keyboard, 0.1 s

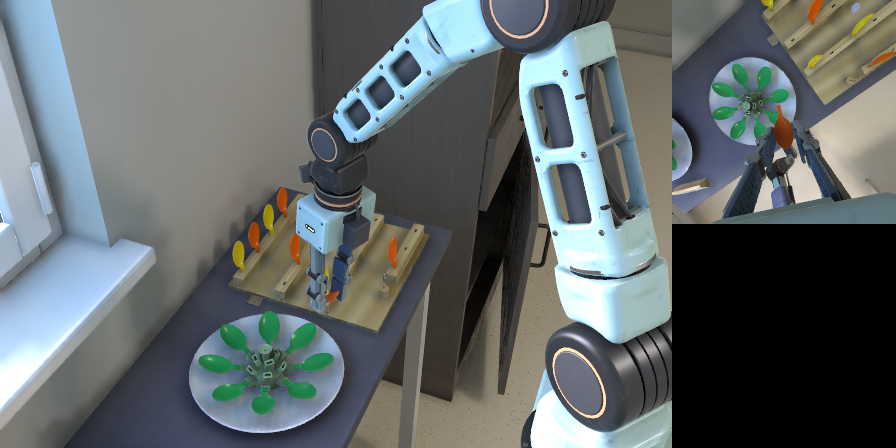R -14 804 845, -7 100 3, 71 3 70, 30. Base. Camera 968, 0 62 78, 100 0 0

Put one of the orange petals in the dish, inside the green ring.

> a4 f4 s8 q4 x1
